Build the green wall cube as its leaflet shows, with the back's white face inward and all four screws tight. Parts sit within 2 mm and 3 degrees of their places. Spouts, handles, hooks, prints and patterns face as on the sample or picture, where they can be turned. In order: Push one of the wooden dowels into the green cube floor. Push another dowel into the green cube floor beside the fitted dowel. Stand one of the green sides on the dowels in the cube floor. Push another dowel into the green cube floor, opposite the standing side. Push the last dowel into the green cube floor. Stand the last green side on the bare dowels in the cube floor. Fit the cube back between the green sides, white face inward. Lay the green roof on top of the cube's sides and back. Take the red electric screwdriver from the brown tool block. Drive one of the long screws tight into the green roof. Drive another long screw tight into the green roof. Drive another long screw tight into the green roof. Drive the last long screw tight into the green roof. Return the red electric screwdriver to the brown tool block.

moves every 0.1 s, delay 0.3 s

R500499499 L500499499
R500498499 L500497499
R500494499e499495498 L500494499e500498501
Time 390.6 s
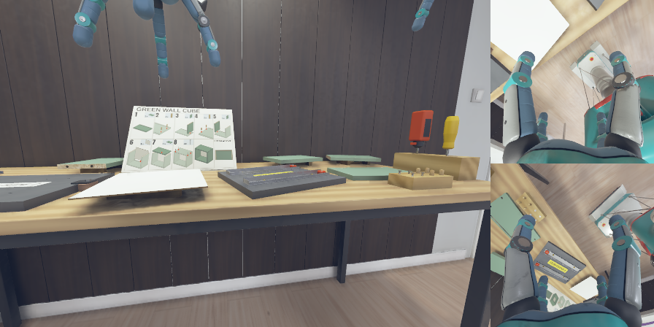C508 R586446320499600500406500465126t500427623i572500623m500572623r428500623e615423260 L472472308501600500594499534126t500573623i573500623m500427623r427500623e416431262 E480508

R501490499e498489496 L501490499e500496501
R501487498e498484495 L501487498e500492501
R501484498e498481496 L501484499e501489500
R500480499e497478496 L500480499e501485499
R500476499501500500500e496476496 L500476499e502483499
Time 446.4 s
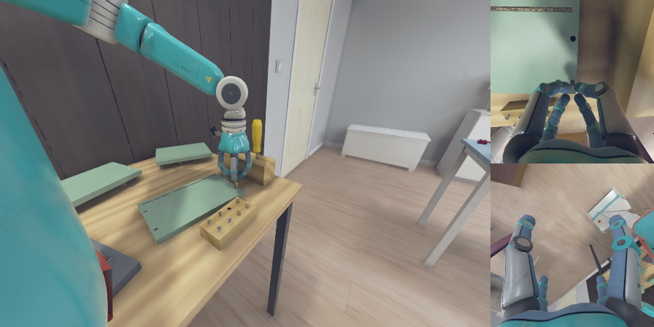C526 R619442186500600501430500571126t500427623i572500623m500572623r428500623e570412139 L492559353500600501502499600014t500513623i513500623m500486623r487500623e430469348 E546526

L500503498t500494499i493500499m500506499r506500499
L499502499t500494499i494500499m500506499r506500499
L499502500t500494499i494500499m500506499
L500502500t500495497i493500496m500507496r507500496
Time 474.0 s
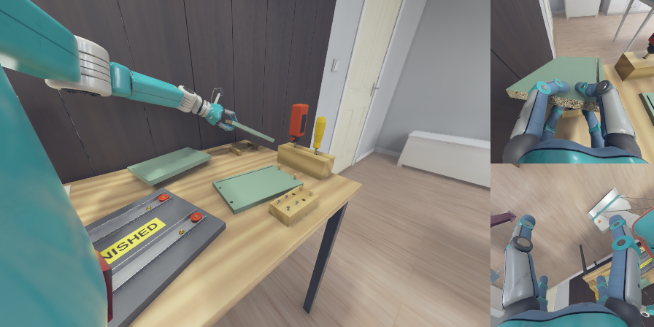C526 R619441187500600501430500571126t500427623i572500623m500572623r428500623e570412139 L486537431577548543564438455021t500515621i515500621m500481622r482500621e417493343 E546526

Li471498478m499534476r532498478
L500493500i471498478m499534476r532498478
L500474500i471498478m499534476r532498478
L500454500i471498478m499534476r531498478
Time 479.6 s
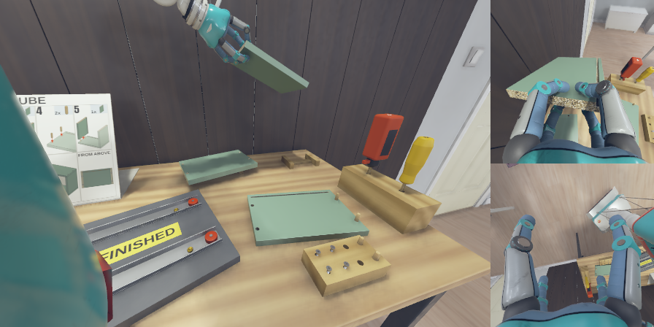C526 R619441187500600501430500571126t500427623i572500623m500572623r428500623e570412139 L499482384577547543564437455021t500515621i515500621m500481622r482500621e395450326 E546526

Lt499482489i473495480m497535474r531495479
L500499498500499499500t499482489i473495480m497535474r531495479 B500500500
L505501494496494499500t499482489i473495480m497535474r531495479
L510502490492488499500t499482488i473495480m497535474r531495478
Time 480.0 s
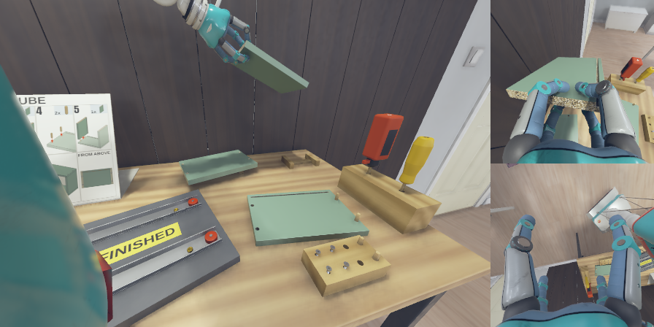C526 R619441187500600501430500571126t500427623i572500623m500572623r428500623e570412139 L499482384577547543564437455021t500515621i515500622m500481622r482500621e394449326 E546526

L514502489491485498500t499482488i473494480m497535474r531495478
L515504491490484498500t499482488i473494480m497535474r531495478
L515504490490484498500t499482489i473494481m497535474r531495479
L514503488490485498500t499482489i473494481m497535474r531494479
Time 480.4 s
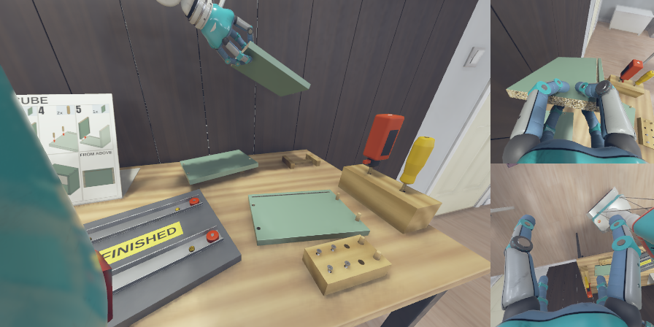C526 R619441187500600501430500571126t500427623i572500623m500572623r428500623e570412139 L502483382573550547567435464021t500515621i515500622m500481622r482500621e396451329 E546526

R499499498 L514503488491485498500t499482489i473494481m497535474r531494479
L514503489491484498500t499482489i473494481m497535474r531494479
L514503489490484498500t499482489i473494481m497535474r532494478
L514503489490485498500t499482489i473494481m496535474r532494478
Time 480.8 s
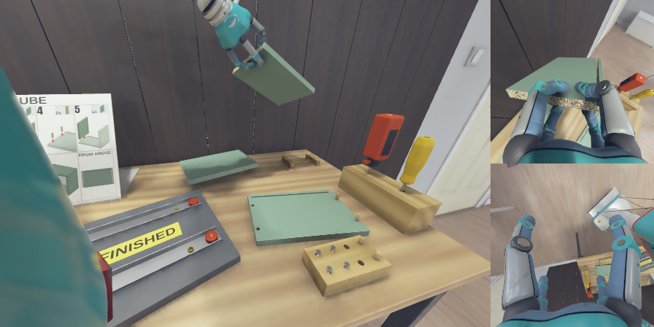C526 R619441187500600501430500571126t500427623i572500623m500572623r428500623e570412139 L507486378564555554571431488021t500515621i515500622m500481622r482500621e403456335 E546526

L514503489491485498500t499482489i474494481m496535474r532494478
L513504489491485499500t499482489i474494481m496535474r532494478
L514503489491485499500t499482489i474494481m496535474r532494478
L514503489491485499500t499483489i474494481m496535474r532494478
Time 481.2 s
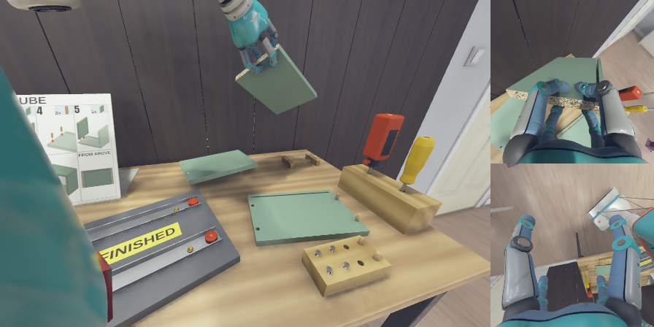C526 R619441186500600501430500571126t500427623i572500623m500572623r428500623e570412139 L514488373550564558568429518021t500515622i515500622m500481622r482500621e415461343 E546526

L514503489490485498500t499483489i474494481m496535474r532494478e531504507
L513504489490485498500t499483489i474494481m496535474r532494478e530503505
L513503489491484499500t499483489i474494481m496535474r532494477e531503504
L514504489491485499500t499483489i474494481m496535474r532494477e532502502
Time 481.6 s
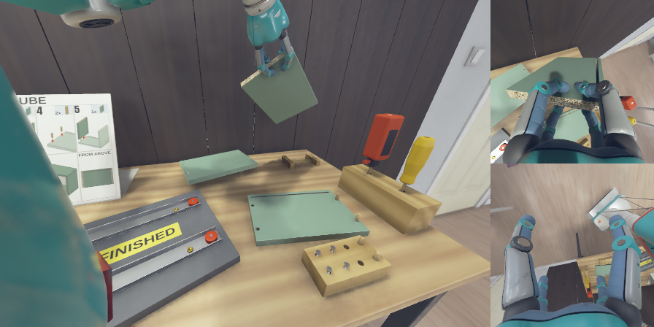C526 R619441186500600501430500571126t500427623i572500623m500572623r428500623e570412139 L520491369538572558560433543021t500515622i515500621m500481622r482500621e428465348 E546526

L514503489490485498500t499483489i474494481m496535474r532494477
L513503489490485498500t499483489i474494481m496535474r532494477
L513503489491485499500t499483489i474494481m496535474r532494477
L513504489491485499500t499483489i474494481m496535474r532494477
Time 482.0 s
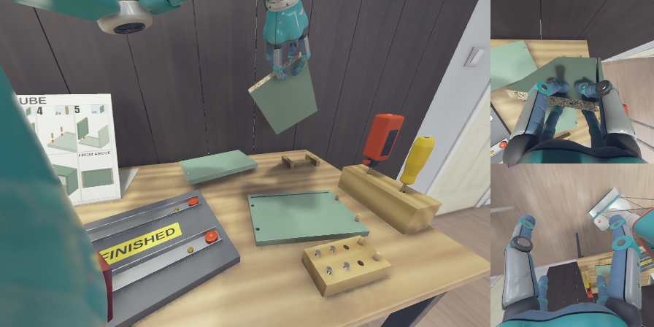C526 R619441186500600501430500571126t500427623i572500623m500572623r428500623e570412139 L525493365526580554547441566021t500515622i515500621m500481622r482500621e442466350 E546526

L514503490490485499500t499483489i474493481m496535473r532494477e524497497
L513503490490484499500t499483489i474493482m496535474r532494478e523493496
L513503490491484498500t499483489i474493481m496535473r532494477e521496496
R499499499 L512504490491485498500t499483489i474493481m496535473r532494477e518497496
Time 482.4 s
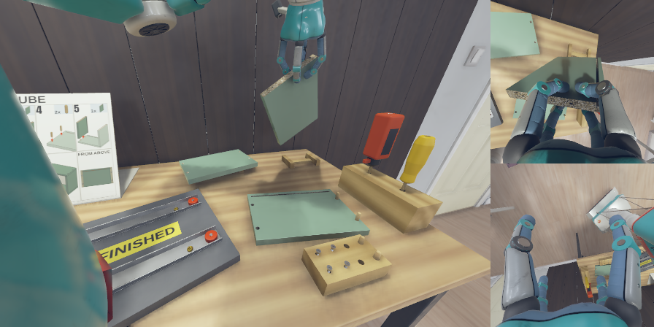C526 R619441186500600501430500571126t500427623i572500623m500572623r428500623e570412139 L531496360517588545529452583021t500515621i515500621m500481622r482500621e453467349 E546526

L512503490490485499500t499483489i474493481m496535473r532494477e518493495
L513503490490485499500t499483490i474493482m496535474r532494478e518498495
L514503490490485498500t499483489i474493481m496535473r532494477e518500495
L513503490490485498500t499483489i474493481m496535473r532494477e516499495
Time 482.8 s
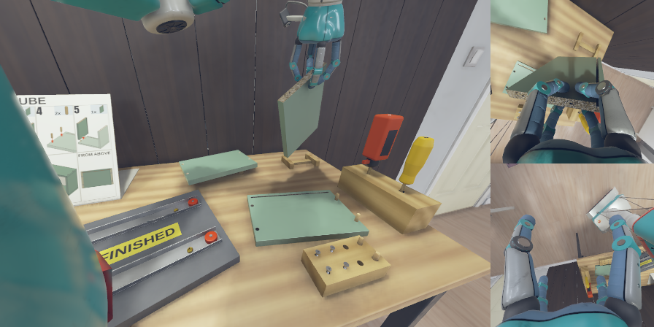C526 R619442187500600501430500571126t500427623i572500623m500572623r428500623e570412139 L537499356509594534507465593021t500515621i515500621m500481622r482500621e462466348 E546526

L513503490491485499500t499483490i474493482m496535474r532494478e516495494
L513503490491485499500t499483489i474493482m496535473r532493478e516498494
L513503490490485498500t499483490i474493482m496535474r532493478
L512504490490485498500t499483489i474493482m496535473r532493478
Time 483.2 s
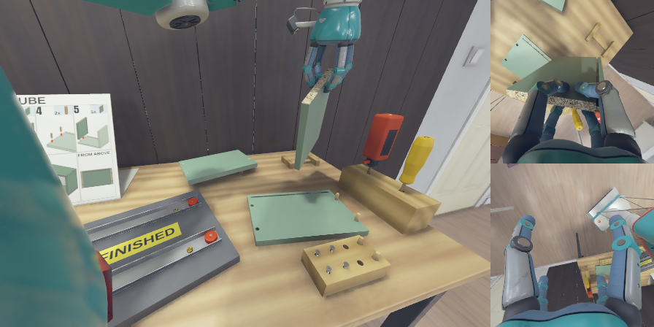C526 R619441187500600501430500571126t500427623i572500623m500572623r428500623e570412139 L543502352504598520485481597021t500515621i515500621m500481622r482500621e470465345 E546526

L513504490490485499500t499483489i475493482m496535473r532493478
L513504490490485499500t499483489i475493482m496535473r532493478
L513503490490484499500t499483489i475493482m496535473r532493478
L512503490490484498500t499483489i475493482m496535473r531493478
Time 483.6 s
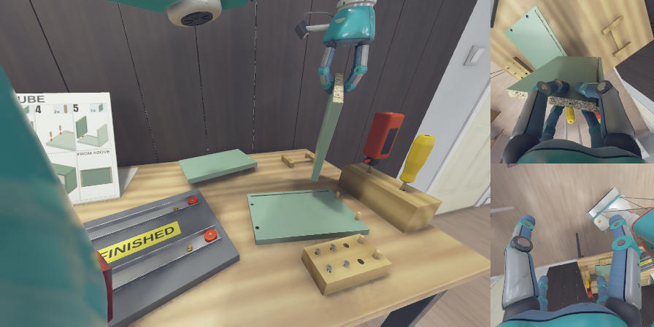C526 R619441187500600501430500571126t500427623i572500623m500572623r428500623e570411139 L549504347503600506463496593021t500515621i515500622m500481622r482500621e476465343 E546526

L512504490490485498500t499484489i475493482m496535473r531493478
L512504490490485499500t499484489i475493482m496535473r531493478
L513504490489485499500t499484490i475493482m496535473r531493479
L512504491490486498500t499484490i475492482m496535473r532493478
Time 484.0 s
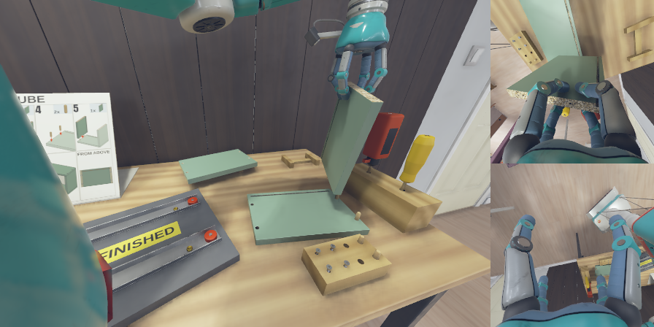C526 R619441187500600501430500571126t500427623i572500623m500572623r428500623e570411139 L554506343505599491442510581021t500515621i515500621m500481622r482500621e481468341 E546526

L507502494494491499500t499484490i475492482m496535473r532493478
Lt499484490i475492482m496535473r531493478
Lt499484490i475492482m496535473r531493479
Lt499484490i475492482m495535473r531493479
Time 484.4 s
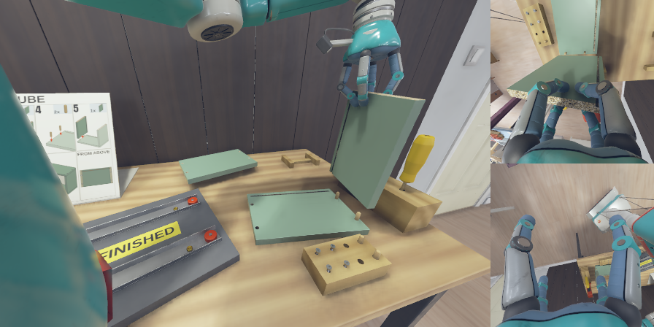C526 R619441187500600501430500571126t500427623i572500623m500572623r428500623e570412139 L560509339510597478427522564021t500515621i515500621m500481622r482500621e484471339 E546526

L499497500t499484490i475492482m495535473r531493479
Lt499484490i475492482m495535473r531493478
Lt499484490i475492482m495535473r531493478
L498497499t499484491i475492483m495535473r531493479
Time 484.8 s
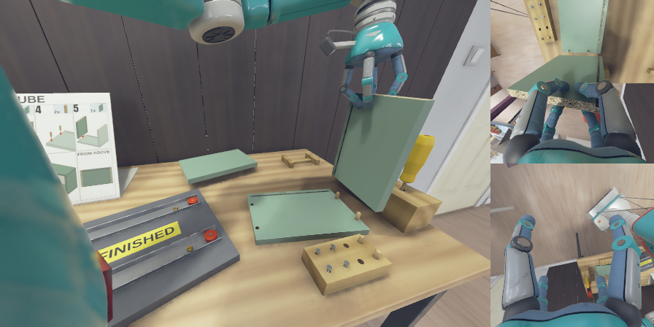C526 R619441187500600501430500571126t500427623i572500623m500572623r428500623e570412139 L561509338511597476425523562021t500515621i515500621m500481622r482500621e485471339 E546526

Lt499484490i475492482m495535473r531492479
Lt499484491i475492483m495535473r531493479
Lt499484490i475492482m495535473r532493478
Lt499484490i475492482m495535473r532492478
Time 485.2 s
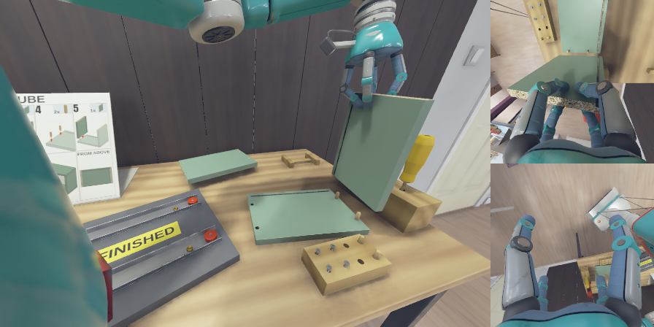C526 R619441187500600501430500571126t500427623i572500623m500572623r428500623e570412139 L561509338511597476425523562021t500515621i515500622m500481622r482500621e485471339 E546526

L498502500499500500500t499484490i475492482m495535472r531492478
L496509500497501501500t499484491i475492483m495535473r531492479
L495511500497502502500t499484491i475492483m495535473r531492479
Lt499484491i475492483m495535473r531492479
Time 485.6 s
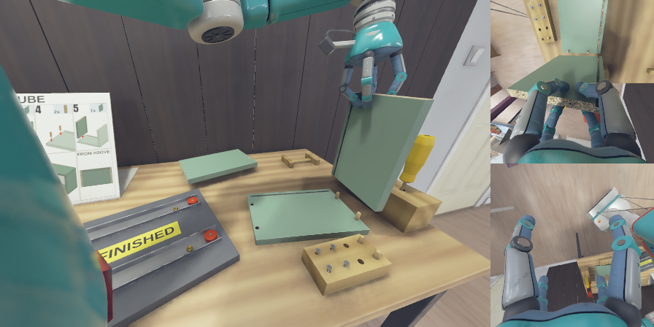C526 R619441187500600501430500571126t500427623i572500623m500572623r428500623e570412139 L561509338511597476425523562021t500515621i515500622m500481622r482500621e484471339 E546526

L499499499t499484490i475492482m495535472r531492478
Lt499484490i475492482m495535472r531492478
Lt499484491i475491483m495535473r531492479
L499500500t499484491i475491483m495535473r531492479
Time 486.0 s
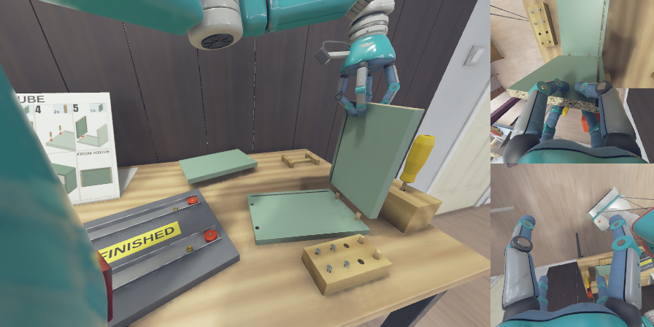C526 R619441187500600501430500571126t500427623i572500623m500572623r428500623e570411139 L559513338508596473426524562021t500515622i515500622m500481622r482500621e484474339 E546526

L498504499t499484491i475491483m495535473r531492479
L497506499t499484490i476491482m495535472r531492478
L498504500t499484490i476491483m495535473r531492478
L499502500t499485490i476491483m495535473r531492479
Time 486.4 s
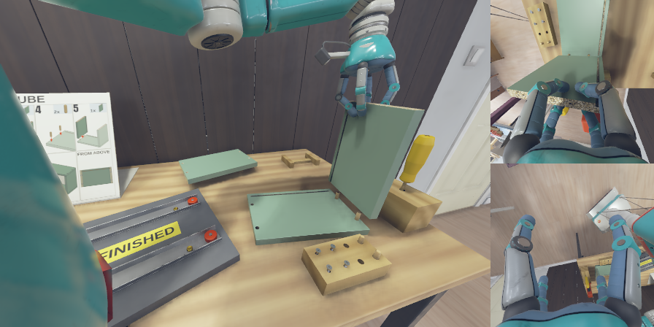C526 R619441187500600501430500571126t500427623i572500623m500572623r428500623e570412139 L559514338508596474426524563021t500515622i515500622m500481622r482500621e484474339 E546526

L499502499t499485490i476491483m495535473r531492479
L499503499t499485491i476491483m495535473r531492479
L499503499t499485491i476491483m495535473r532492478
L499504499t499485490i476491483m495535472r531492478
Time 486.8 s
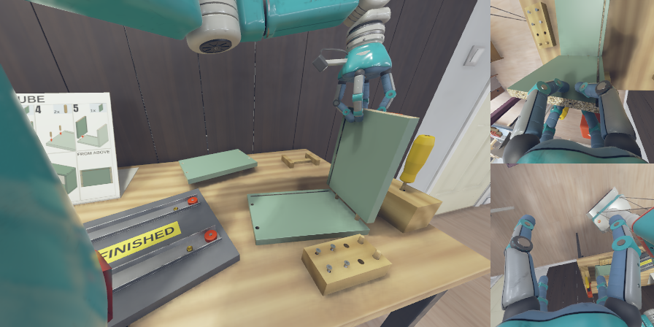C526 R619441187500600501430500571126t500427623i572500623m500572623r428500623e570412139 L559517338508596474426524562021t500515621i515500621m500481622r482500621e484475340 E546526

L499505499t499485490i476491483m495535472r531492479
L499505499t499485491i476491484m495535473r530492480
Lt499485491i476491484m495535473r530491480
Lt499485491i476491483m495535472r531491479
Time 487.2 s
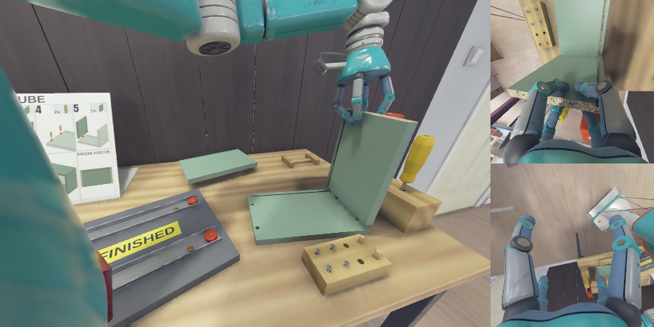C526 R619441187500600501430500571126t500427623i572500623m500572623r428500623e570412139 L559518338509596474426524562021t500515621i515500621m500481622r483500621e483476340 E546526

Lt499485491i476491484m495535473r531491479
Lt499485491i476491483m495535472r531491479
L499505499t499485492i476491484m495535473r530491480
L499508499t499485492i476491484m495535473r530491480
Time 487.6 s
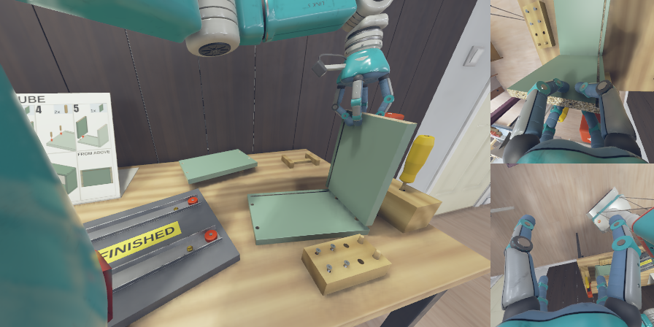C526 R619441187500600501430500571126t500427623i572500623m500572623r428500623e570412139 L559518338509596474426524562021t500515621i515500621m500481622r483500621e483476340 E546526

L499510499t499485491i476491484m495535473r531491479
L499511499t499485491i476491484m495535473r531491479
L499513499t499485491i476490484m495535473r530491480
L499514499t499485491i476490484m495535472r530491480
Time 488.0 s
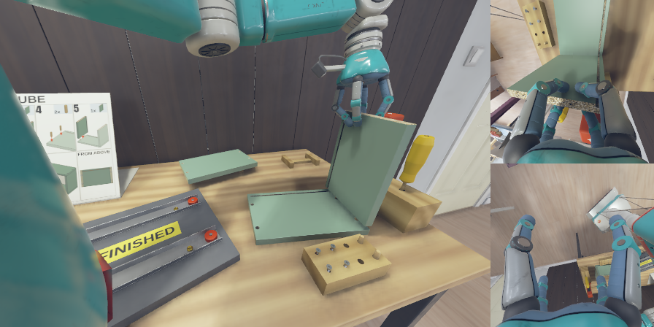C526 R619441187500600501430500571126t500427623i572500623m500572623r428500623e570412139 L559519338509596474426524562021t500515621i515500621m500481622r483500621e483477340 E546526

L499514499t499485491i476490484m495535472r530491479
Lt500479486i470500477m500533477r531500478
hold
hold
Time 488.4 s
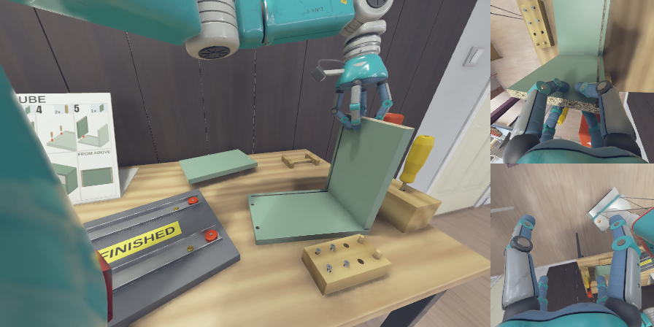C526 R619441186500600501430500571126t500427623i572500623m500572623r428500623e570412140 L559520339509596474426524562021t500515621i515500621m500481622r483500621e483478340 E546526

L499514499
L499516499
hold
hold
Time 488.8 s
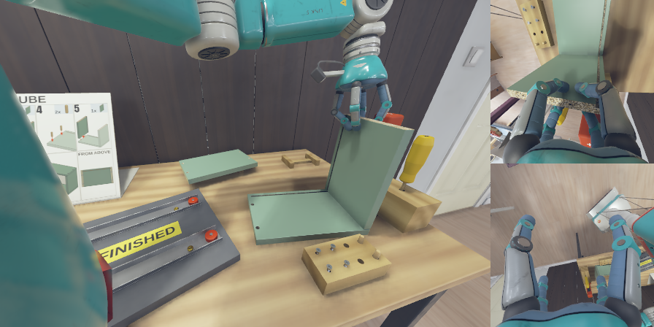C526 R619441186500600501430500571126t500427623i572500623m500572623r428500623e570412140 L559521339510596473426525562020t500515621i515500621m500481622r483500621e483478340 E546526

L499515500500500502500
hold
hold
L499517500
L499519500
L499519500
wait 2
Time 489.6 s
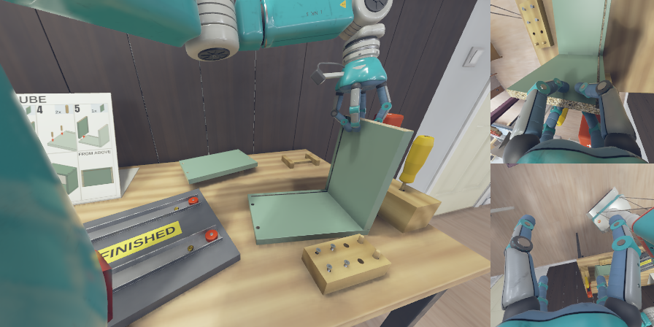C526 R619441186500600501430500571126t500427623i572500623m500572623r428500623e570412140 L559521339510596474426525562020t500514621i515500621m500481622r483500621e483478340 E546526

L499516500
L499513500
L499510500
L499507500
L499504500
L499501500
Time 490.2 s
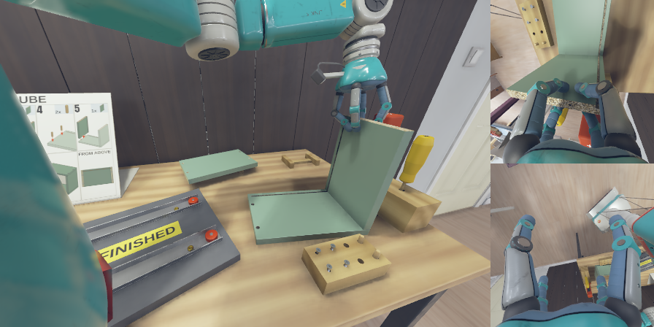C526 R619441186500600501430500571126t500427623i572500623m500572623r428500623e570412140 L559521339510596474426525562020t500514621i515500621m500481622r483500621e483478340 E546526

L499498500
L499495500
hold
hold
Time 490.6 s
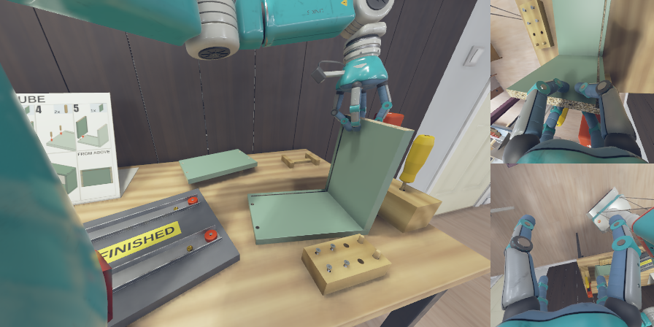C526 R619441187500600501430500571126t500427623i572500623m500572623r428500623e570412139 L559521338509596474425524562020t500514621i515500621m500481622r483500621e483478340 E546526

hold
L499497499t500485490i476500484m500527484r525500484
L499498499t500495497i491500496m500510496r509500496
L499499499t500501500i501500500m500499500r499500500
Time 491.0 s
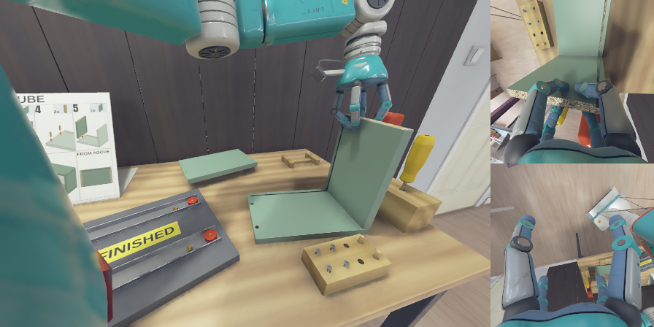C526 R619441187500600501430500571126t500427623i572500623m500572623r428500623e570411139 L559521338508596474425523562020t500515621i515500621m500481622r482500621e483477340 E546526

Lt500502500i502500500m500498500r498500500
L499497500t500502500i504500500m500497500r497500500
L499494501t500503500i504500500m500496500r497500500
L498485503t500508501i509500501m500493500r493500501
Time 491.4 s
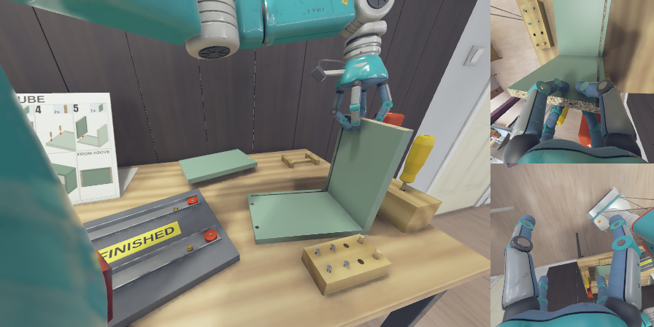C526 R619441187500600501430500571126t500427623i572500623m500572623r428500623e570411139 L559521338509596474425524562024t500517621i516500622m500480622r481500622e483477340 E546526

L497477505t500509501r493500501
L497474506i506500501m500497501r496500501
L497475506t500503501i503500501
L498484503
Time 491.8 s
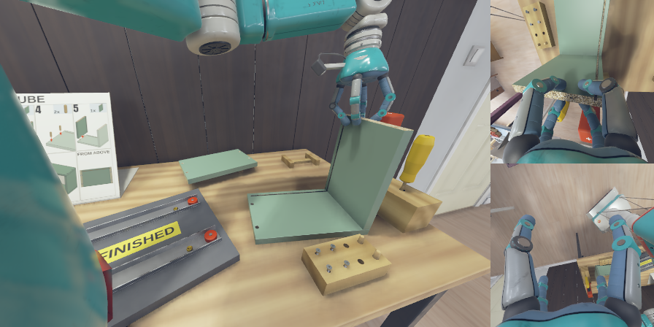C526 R619441187500600501430500571126t500427623i572500623m500572623r428500623e570412139 L559517339508596473425524562036t500523622i523500622m500474622r476500622e483476340 E546526

Li501500500
Li501500500
hold
Lr499500500
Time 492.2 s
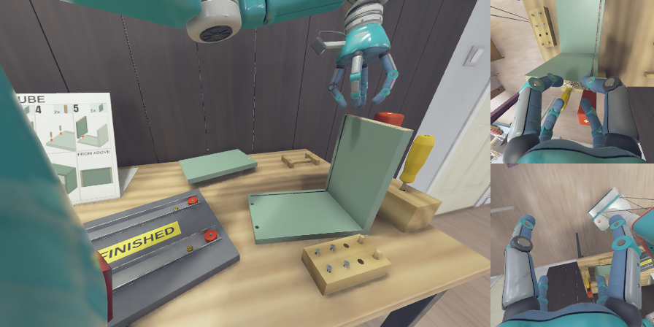C526 R619441187500600501430500571126t500427623i572500623m500572623r428500623e570412139 L558509341508596474425524562042t500528623i527500623m500472623r473500623e484471340 E546526

hold
hold
L500500500
hold
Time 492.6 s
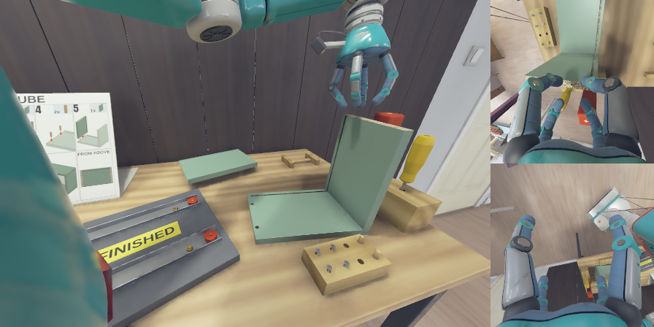C526 R619441187500600501430500571126t500427623i572500623m500572623r428500623e570412139 L558509341508596474425524562042t500528623i527500623m500472623r473500623e484471340 E546526

hold
hold
L493499498502507499500t500491500i492500500m500509500r508500500
L487500498503515499500t500497499i496500499m500505499r505500499
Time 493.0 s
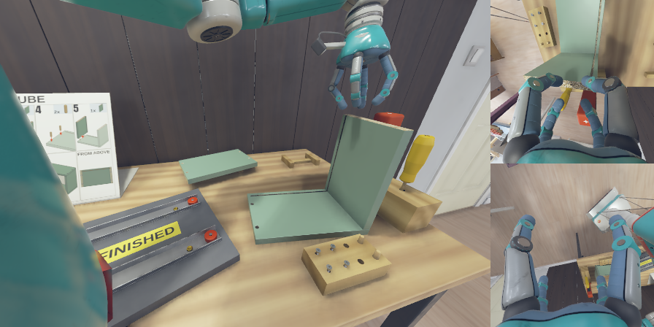C526 R619441187500600501430500571126t500427623i572500623m500572623r428500623e570412139 L558509341508596473425523562042t500528623i527500623m500472623r472500623e484471340 E546526

L484502496503518499500t500488495i483500493m500518493r517500493
L483503493503517499500t500495500i495500500m500505500r505500500
L483504489504518498500t500498502i499500502r501500502
L483504486504518498500t500500502i502500503m500498503r498500503
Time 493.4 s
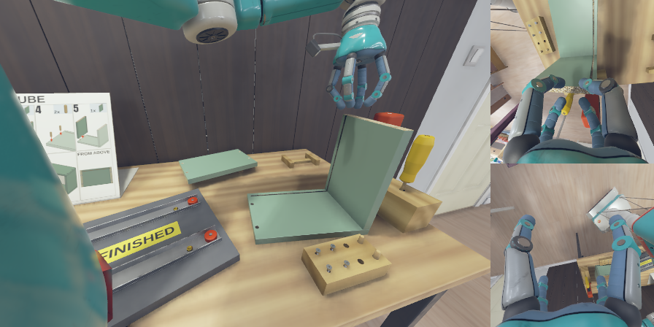C526 R619441187500600501430500571126t500427623i572500623m500572623r428500623e570412139 L555510341506597475435522573031t500523623i522500623m500478623r477500623e482471341 E546526

L483506482503518499500t500495498i492500497m500508497r508500497
L484507480503517499500t500484491i477500487m500523487r523500487
L485510479503517499500t500497499i496500498m500505498r504500498
L486512477503518499500t500506503i508500504m500492504r493500504
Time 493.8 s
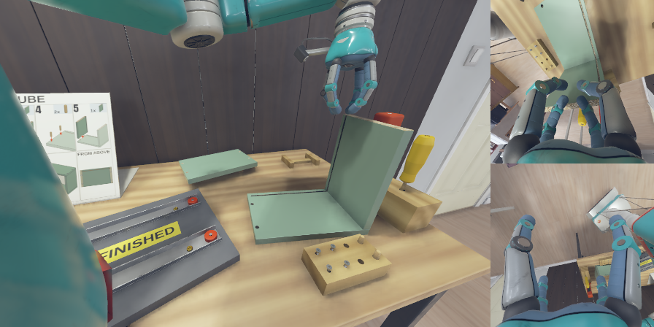C526 R619441187500600501430500571126t500427623i572500623m500572623r428500623e570412139 L547512336502598480457519588022t500518623i518500623m500483623r482500623e476473344 E546526

L488513475503518499500
L490516474503517498500
L493518474503517498500t500501501
L496520474503517499500
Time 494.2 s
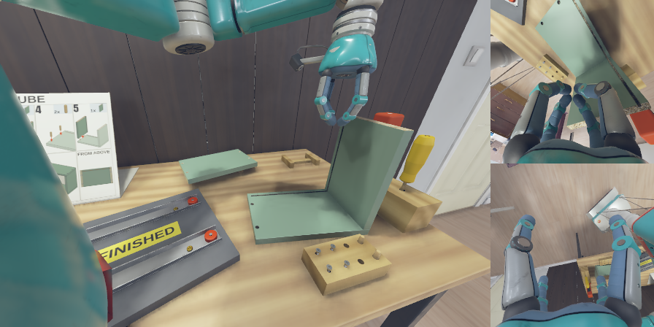C526 R619441187500600501430500571126t500427623i572500623m500572623r428500623e570412139 L541517327499599485482515597014t500515622i513500621m500488621r487500621e471475345 E546526

L500523474504518499500
L503526475504518499500
L507528477503517499500
L511531479503517498500
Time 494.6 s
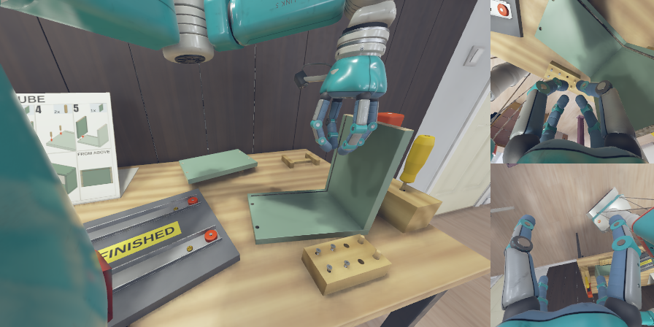C526 R619441187500600501430500571126t500427623i572500623m500572623r428500623e570412139 L539526316498600490507510599020t500517623i517500623m500484623r483500623e471479345 E546526

L514532482503516498500
L517531485503515499500
L518530488503514499500
L518528490503512499500
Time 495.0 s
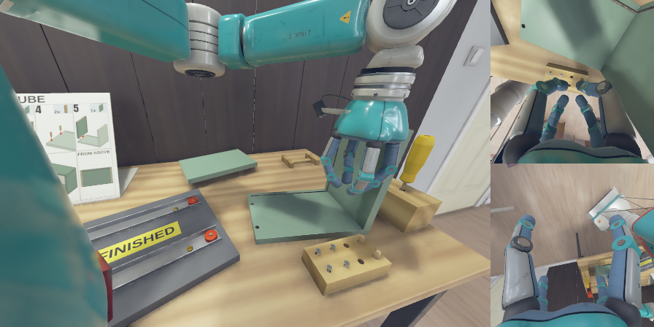C526 R619441187500600501430500571126t500427623i572500623m500572623r428500623e570412139 L543539306499600496533504594020t500517623i517500623m500483623r483500623e478485342 E546526

L511517494501507499500
hold
R499498500 L500499500500500499500
hold
